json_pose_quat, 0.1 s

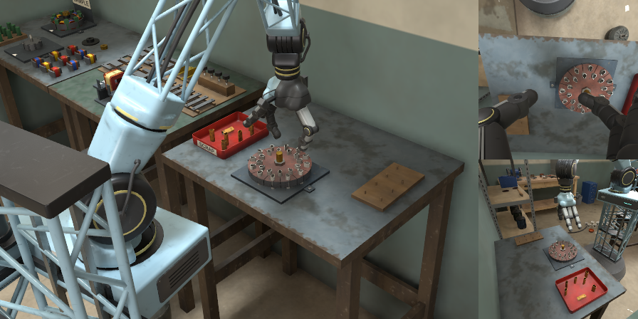R 642 -4 1005, 1 0 -100, 20 98 0, 66, tips 0 -46 171, 30 123 158, 0 43 174, -30 125 157. Camera -485 -715 1814, 66 52 -54, 58 -81 -7
{"arm": {"position": [0.642, -0.004, 1.005], "rotation": [0.003, 0.101, 0.995, 0.000], "gripper": 0.066, "thumb": [0.000, -0.046, 0.171], "index": [0.030, 0.123, 0.158], "middle": [0.000, 0.043, 0.174], "ring": [-0.030, 0.125, 0.157]}}

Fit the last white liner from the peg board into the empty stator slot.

{"done": true}
